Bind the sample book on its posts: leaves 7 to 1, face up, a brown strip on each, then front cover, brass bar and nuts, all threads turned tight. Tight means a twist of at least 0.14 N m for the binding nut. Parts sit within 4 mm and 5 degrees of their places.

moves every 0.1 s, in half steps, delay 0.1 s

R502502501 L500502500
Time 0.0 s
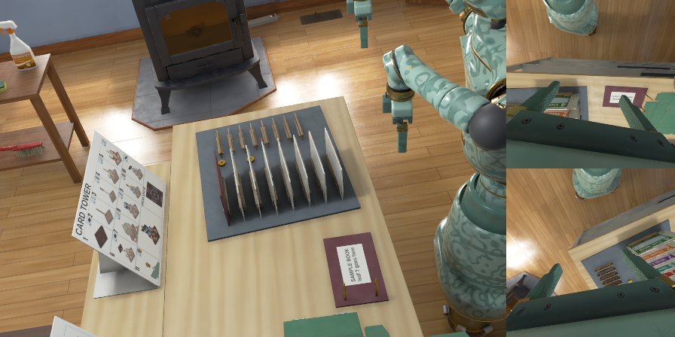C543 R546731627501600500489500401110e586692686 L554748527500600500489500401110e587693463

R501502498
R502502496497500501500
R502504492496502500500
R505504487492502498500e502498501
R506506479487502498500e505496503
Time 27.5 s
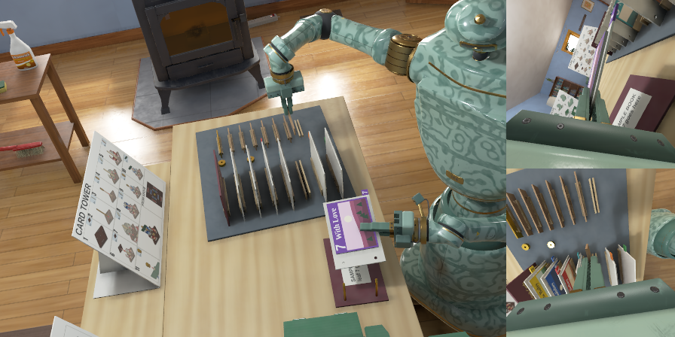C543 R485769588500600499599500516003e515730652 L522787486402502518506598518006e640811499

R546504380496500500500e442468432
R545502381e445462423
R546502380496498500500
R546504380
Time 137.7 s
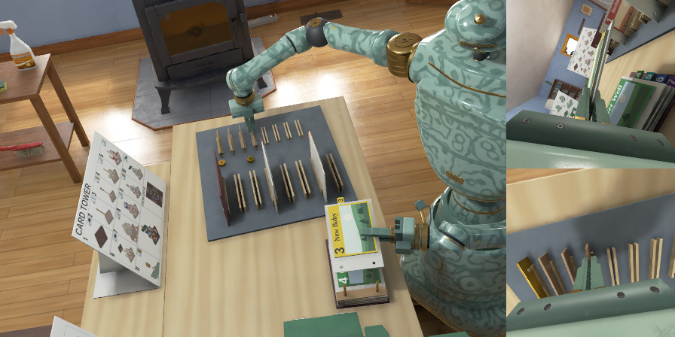C543 R446809627500600500599500516003e513736650 L522788483402502522506598518006e639810495

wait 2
R501488498
R501470498
R503444499
R502422496
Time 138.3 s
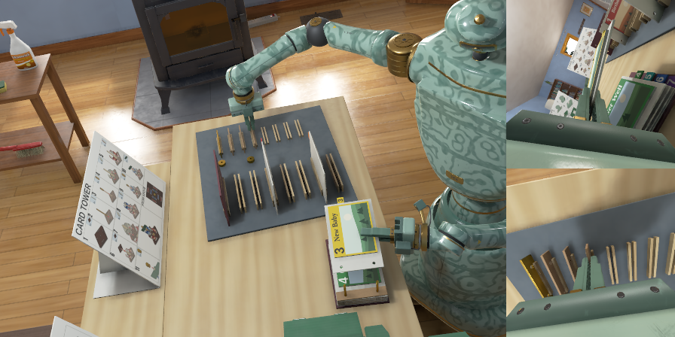C543 R446804627500600500599500516003e514735652 L522788483402502522506598518006e639810495

R503406481
R507398461
R511400434 L501502498
R516412412499500497500
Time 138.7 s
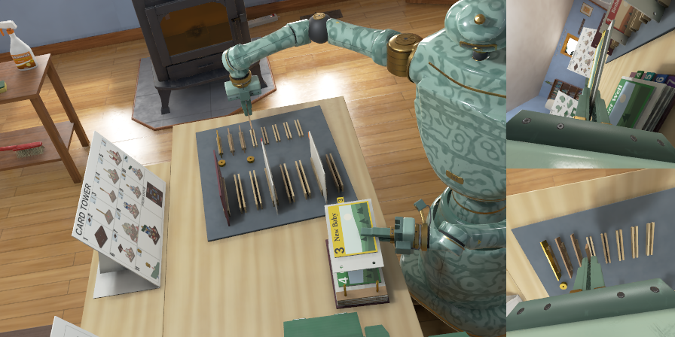C543 R447785622500600500599500516003e514733652 L522788483402502522506598518006e639810495

R526434396
R538458389497500496500
R554482386
R564498384496498495500e481490475
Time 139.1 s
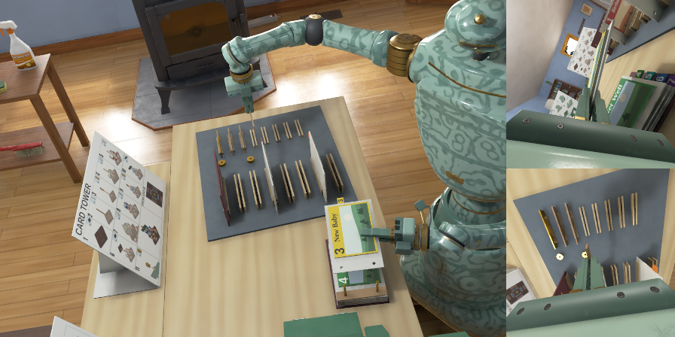C543 R454769598501600499599499516003e508730644 L522788483402502522506598518006e639810495

R567504386494496495500e480486469
R566504388
R569504387496498495500
R571506388494498495500
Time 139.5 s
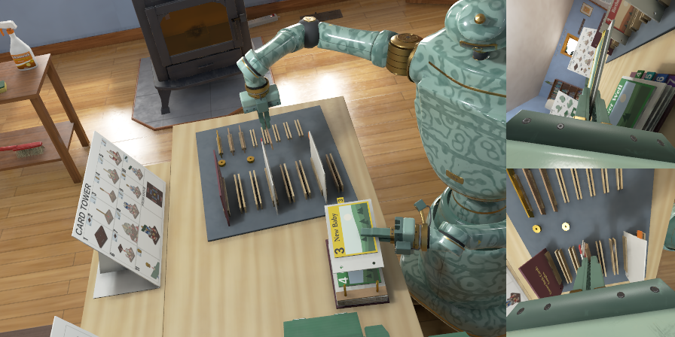C543 R469769574503600497598497518003e503728636 L522788483402502522506598518006e640810495

R570506390
R571504388496498495500
R571504388
R571504388
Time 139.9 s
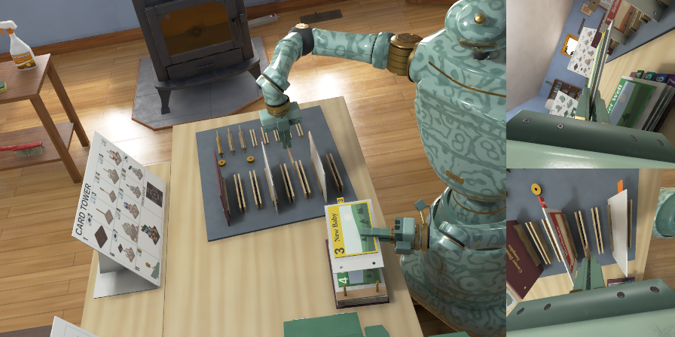C543 R482769553506600495598495519003e498726625 L522788483402502522506598518006e639810495

R572504391
R571502392e488478404
R571502392
R571502395499502502500
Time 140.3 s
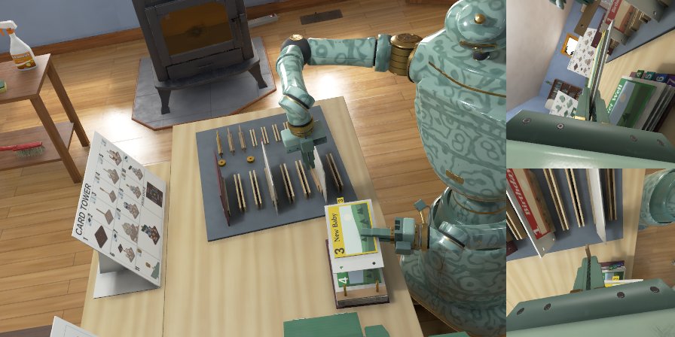C543 R497770529506600495598495520003e494723604 L522788483402502522506598518006e639810495

R572502393
R570502394501502503500
R559506393498504504500
R547510389496506503500
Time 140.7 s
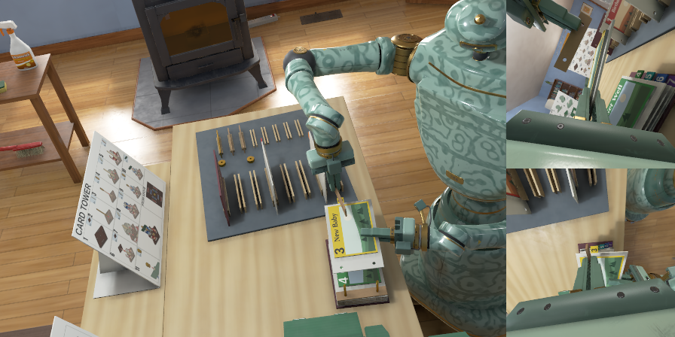C543 R512770506505600496598496518003e496719580 L522788483402502522506598518006e639810495

R531516386492508503500
R517520383489510503500
R508520383487512503500
R505522384486512502500
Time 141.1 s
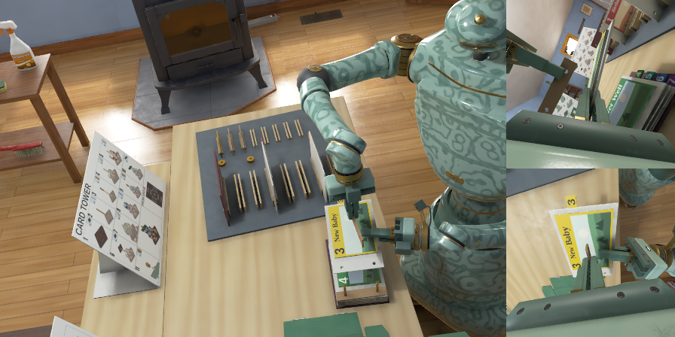C543 R519772481503600492599498513003e505720557 L522788483402502522506598518006e639810495

R503522389486510502500
R503520398487508503500
R502516420487508503500
R501512445490506502500
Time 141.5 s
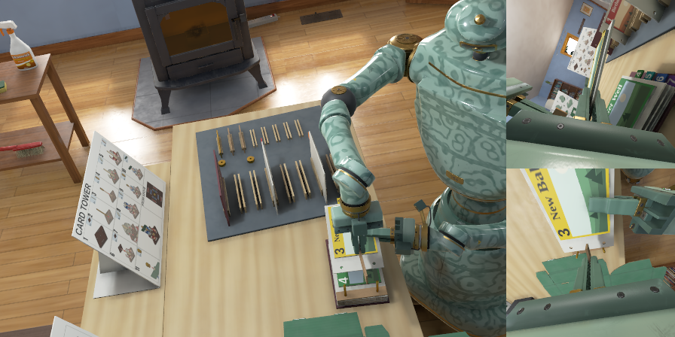C543 R521776455501599483600499504003e523727536 L522788483402502522506598518006e639810495

R498508468
R500506487
R500504496
hold
